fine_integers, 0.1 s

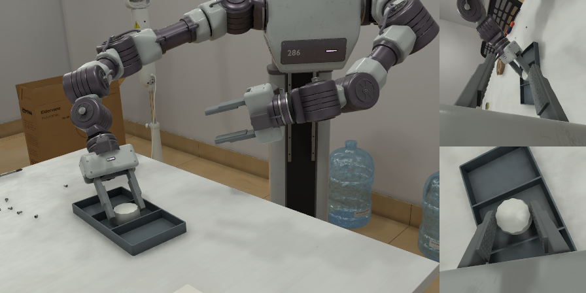R 618 -468 22, 57 35 -74, 52 -86 0, 53. L 531 -288 171, -23 -94 -25, -2 26 -96, 54. Camera 1524 -270 488, -94 0 -34, 1 100 -4
61752,-46810,2177,-26619,-7410,-10222,5349,53133,-28752,17101,-1847,-23368,17904,5441

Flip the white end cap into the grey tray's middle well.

61782,-46821,1868,-26616,-7406,-10239,4373,53138,-28761,17095,-1848,-23363,17910,5441
